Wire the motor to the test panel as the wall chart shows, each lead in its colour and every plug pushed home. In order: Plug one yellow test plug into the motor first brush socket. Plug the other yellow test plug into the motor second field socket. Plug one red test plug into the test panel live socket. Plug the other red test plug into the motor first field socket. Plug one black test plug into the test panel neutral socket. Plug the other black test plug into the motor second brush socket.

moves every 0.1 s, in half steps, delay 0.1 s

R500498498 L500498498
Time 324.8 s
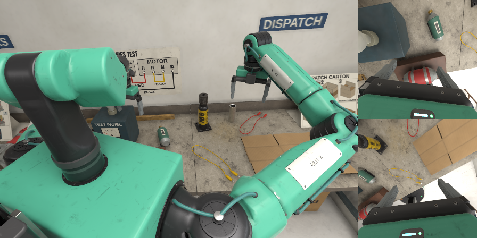C535 R563598417500600500592500461110e595582338 L436615432500600500592500461110e352599427

E500490
E500465
E500432
E500405
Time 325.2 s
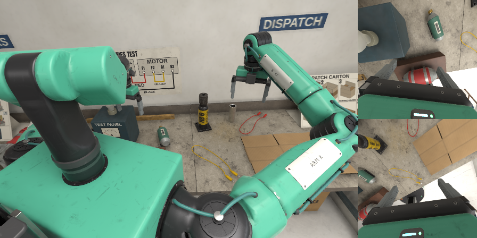C535 R563598417500600500592500461110e595582339 L436615432500600500592500461110e352599427

E500393
E500403
E500432
hold
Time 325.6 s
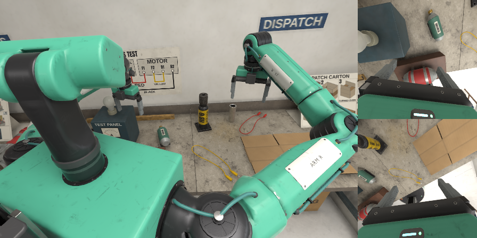C535 R563598417500600500592500461110e595582339 L436615432500600500592500461110e352599427

hold
hold
hold
hold
hold
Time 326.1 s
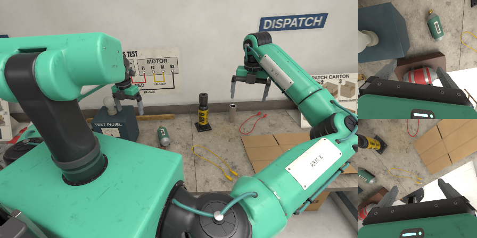C535 R563598417500600500592500461110e595582339 L436615432500600500592500461110e352599427

hold
B494501505
B482504517
B466507531
B454509541
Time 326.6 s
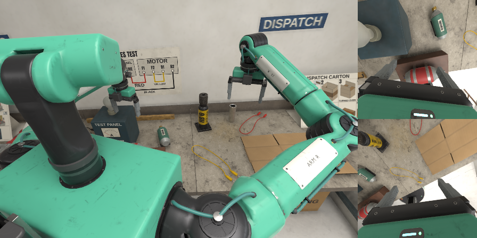C535 R554599417499600499594500465110e589582339 L426615426499600499594500466110e341599416

B448510547
B449510546
B454509542
B467507530
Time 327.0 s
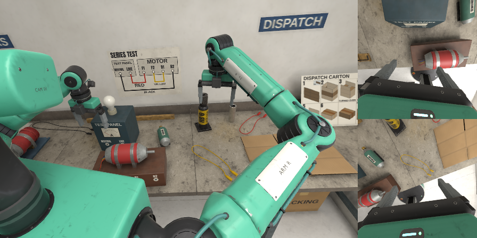C535 R524597410500600500598500478110e570582340 L396615403500600500598500478110e315599383

B483504516
hold
hold
hold
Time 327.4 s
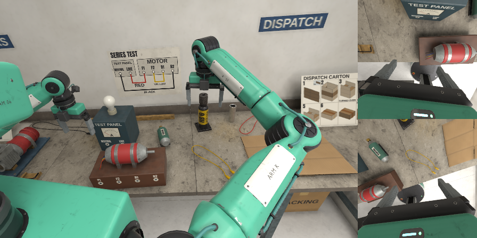C535 R519598411500600499598500481110e566582340 L391615399500600499598500481110e310599376

hold
hold
hold
hold
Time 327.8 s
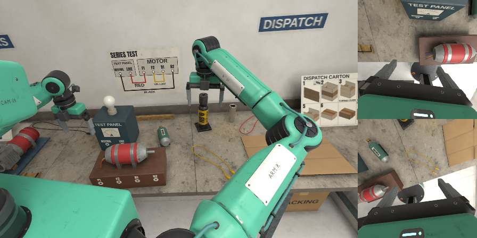C535 R519597409500600500598500481110e566582340 L391615398500600500598500481110e310599376

hold
hold
hold
E492512
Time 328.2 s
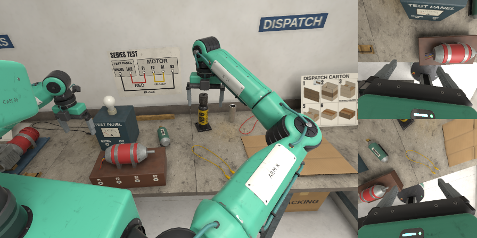C535 R519598410500600500598500481110e566582340 L391615398500600500598500481110e310599376

E475537
E456566
E444582
E447578
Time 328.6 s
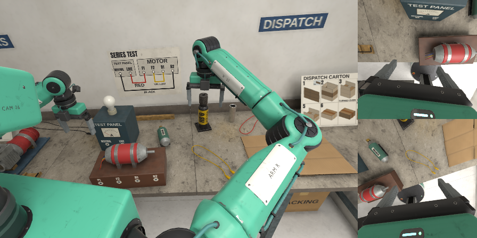C535 R519598410500600500598500481110e566582340 L391615399500600500598500481110e310599376

E464553
hold
hold
hold
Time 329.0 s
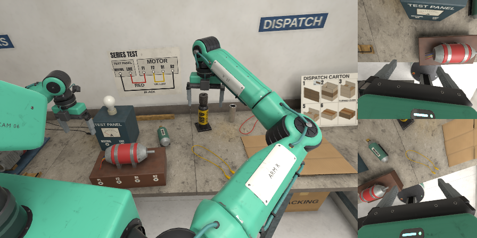C535 R519598410500600500598500481110e566582340 L391615399500600500598500481110e310599376

hold
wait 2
R502504496500504500495
R505510493500510498489e505494493
R507516491502518498500e512484482
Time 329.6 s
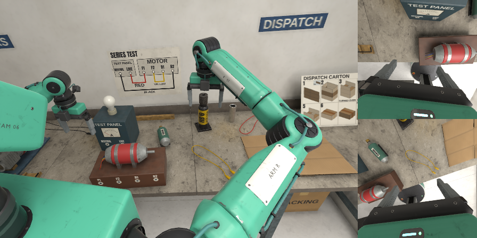C535 R519599409501600499597499477099e567582339 L391615399500600500598500481110e310599376

R509520487502522498495e514480480
R512526484502526496500e514484480
R512530484502532496494e514484478
R512532484502532496500e514484478
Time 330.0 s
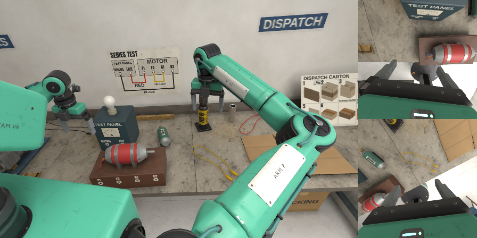C535 R522605407503600500591497458088e571578334 L391615398500600500598500481110e310599376

R512530484502532496495e512486481
R514530484502532496500
R514534482502532496494
R514534484502532496500
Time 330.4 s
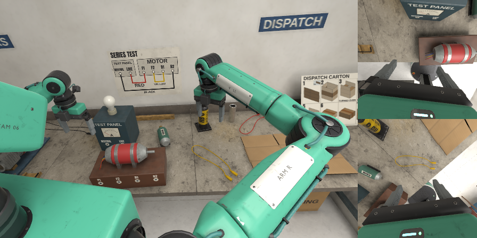C535 R525612404507600500578495438077e574577329 L391615398500600500598500481110e310599376

R514534482500532496495
R512532482502532496500
R512532484502534496494
R512532484502534496500
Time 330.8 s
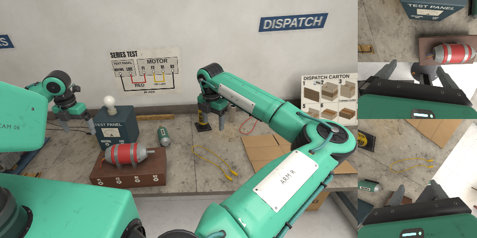C535 R528619401510600499561493421066e576580327 L391615398500600500598500481110e310599376

R512534482501532494495e505506493
R512534482501532494500
R512530484502532496494
R512532484502532496500
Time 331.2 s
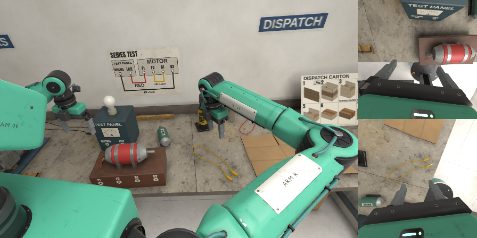C535 R530627398513599497539492408055e578582324 L391615398500600500598500481110e310599376

R512532484502532496495
R512532482502532496500
R512530482502532496494
R512532484502532496500
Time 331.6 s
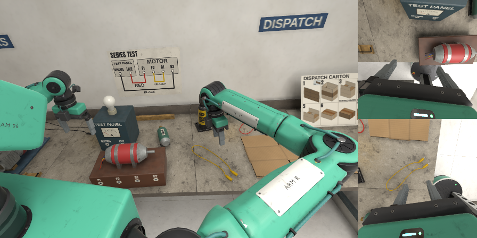C535 R533634395515599495516492402044e579585322 L391615398500600500598500481110e310599376

R514532484500532496495
R514532482500532496500
R512532482501532494494
R512532482501532494500
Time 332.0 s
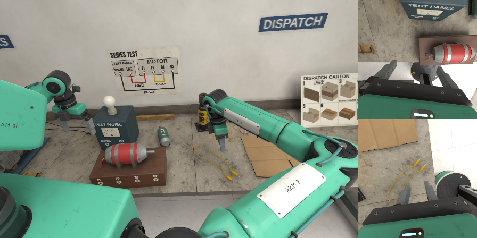C535 R536642392517598491492492401033e580588320 L391615398500600500598500481110e310599376

R512530484502532496500
R512532484502532496500
R512534482502534496500e501506494
R512532482502534496500
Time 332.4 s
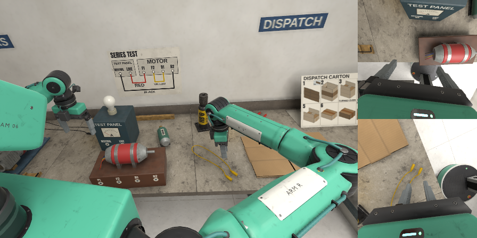C535 R539649389518598488467494406033e581590318 L391615398500600500598500481110e310599376

R512530482502532496500
R510532483502532496500
R510532483501532494500
R510532485501532494500
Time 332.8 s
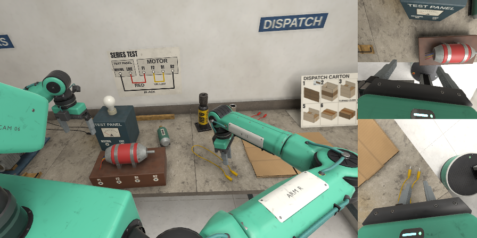C535 R542656386518597484445497417033e582592316 L391615398500600500598500481110e310600376

R510532485502530496500
R510528485502528496500
R508524485502526496500
R507518489502520498500
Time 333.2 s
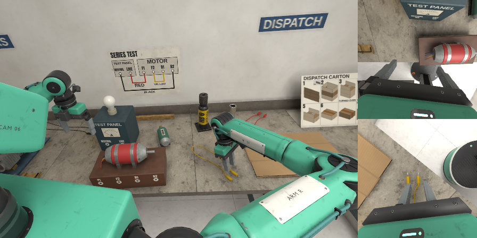C535 R544663383517597481429499430033e583595315 L391615398500600500598500481110e310600376

R503512494500514498500
R502504496
R500500498
hold
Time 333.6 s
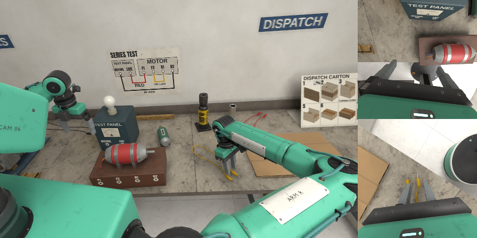C535 R545665382517597480424500434033e583596314 L391615398500600500598500481110e310600376

hold
hold
hold
R498496496
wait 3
R498504498
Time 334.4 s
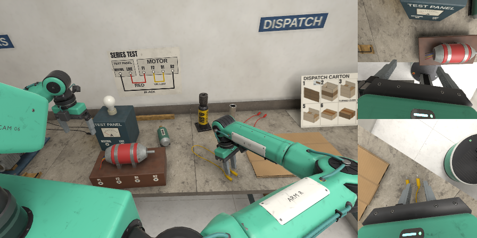C535 R545664382517597480424500434033e583596314 L391615398500600500598500481110e310600376

R498512498502502500500
R498520498
R500526498500502500500
R500534498500504500500
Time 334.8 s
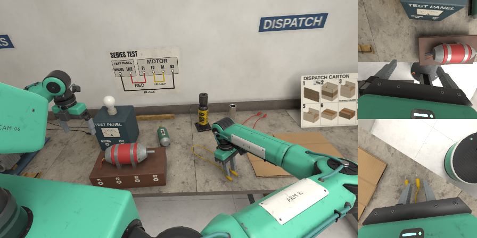C535 R545668382517597480424500435033e583598315 L391615398500600500598500481110e310600376

R498538498
R498536498500502500500
R498532500500502500500
R498524500
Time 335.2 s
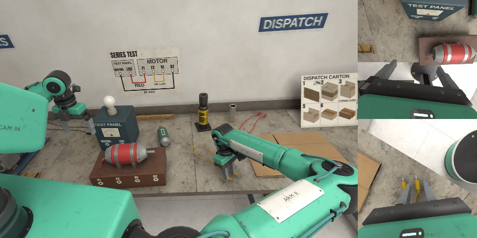C535 R544677382516597480422500437033e582601316 L391615398500600500598500481110e310600376

R498516498502502500500
hold
hold
hold
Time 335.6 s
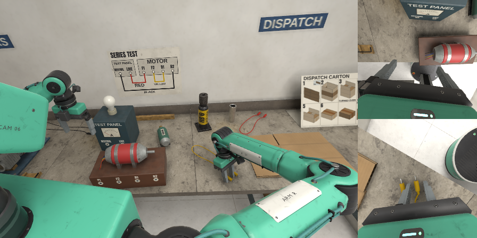C535 R544679382516597480422500438033e582602316 L391615398500600500598500481110e310600376

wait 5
R500500498
R500500498500500500467
R500500498
hold
hold
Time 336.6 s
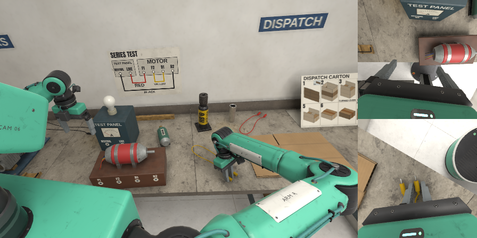C535 R544679382516597480422500438012e582602316 L391615398500600500598500481110e310600376

hold
hold
R500484500
R500468500
R498454498500496500500
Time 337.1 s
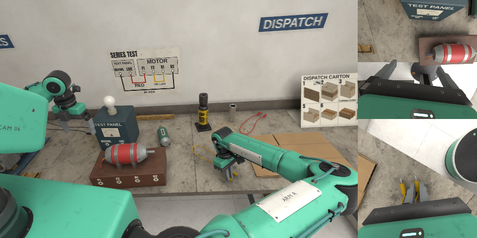C535 R544677382516597480422500438011e583601315 L391615399500600500598500481110e310600376

R498450496500490500500e502476500
R489448495500480500500
R481452490500470500500
R468458486500466500500
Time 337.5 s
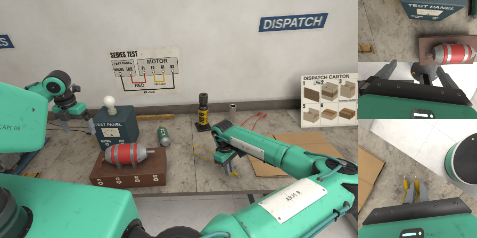C535 R543667382518597482429500430011e583596314 L391615398500600500598500481110e310599376

R460462485500466500500
R454470481498466500500
R450474482498464500500
R452480483500466500500
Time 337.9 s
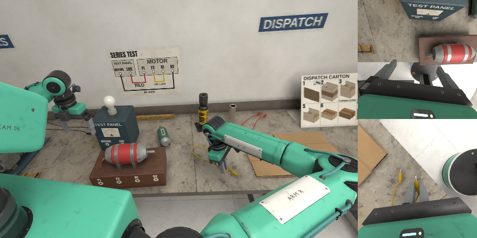C535 R534660378522597487449500414011e583594316 L391615398500600500598500481110e310599376

R452486483500466500500
R454492483500466500500
R454494485500466500500
R454494487500466500500
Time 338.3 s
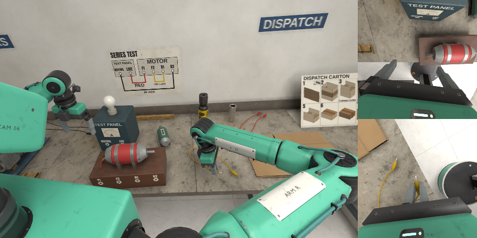C535 R524658375525597494473500404011e581594319 L391615398500600500598500481110e310599376

R452494487500466500500e487492526
R452496487500466500500
R450496488500466500500
R450496488500466500500
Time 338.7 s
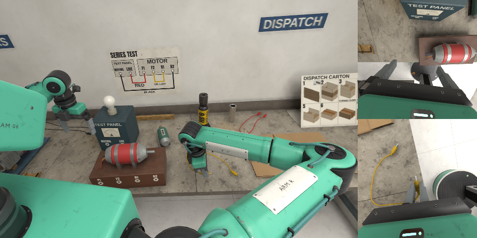C535 R514657372526597500498500400011e578592324 L391615398500600500598500481110e310599376

R450494488500466500500
R448494488500466502500
R446496488500466502500
R446498490500466500500
